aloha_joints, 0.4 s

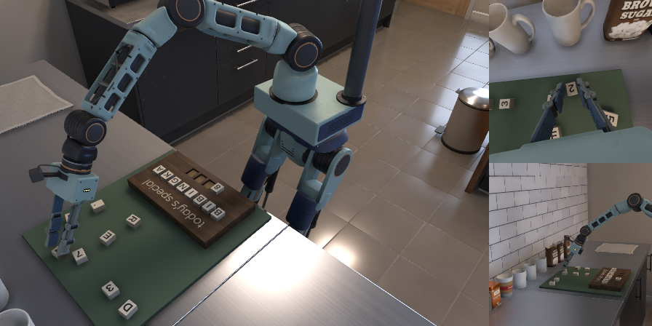R joints 19 61 29 71 -28 24 -4, 790 12 52, 51 15 -85, 28 -96 0, 31. Torso joints 398. Base. Camera 842 745 806, -49 -59 -65, -77 63 1
[0.327, 1.062, 0.502, 1.235, -0.493, 0.416, -0.063, 0.22, 0.398, 0.000, 0.000, 0.000]

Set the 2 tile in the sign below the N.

[0.324, 1.074, 0.496, 1.233, -0.495, 0.405, -0.062, 0.11, 0.398, 0.000, 0.000, 0.000]
